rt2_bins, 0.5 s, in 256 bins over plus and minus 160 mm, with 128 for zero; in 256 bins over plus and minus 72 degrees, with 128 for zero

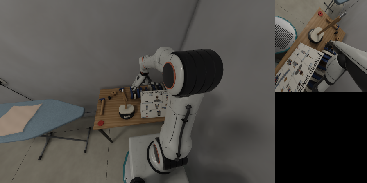R 555 -8 296, 7 -56 -82, 15 82 -55, 136, tips 21 -50 151, 30 182 151, 6 183 152, -18 183 146, -44 178 118. Base. Camera 18 147 920, 64 -8 -76, -13 -99 0

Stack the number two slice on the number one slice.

0 210 95 113 154 114 85 1 128 128 128 128 128 128 128 128 128 128 128 128 128 128 128 128 128 128
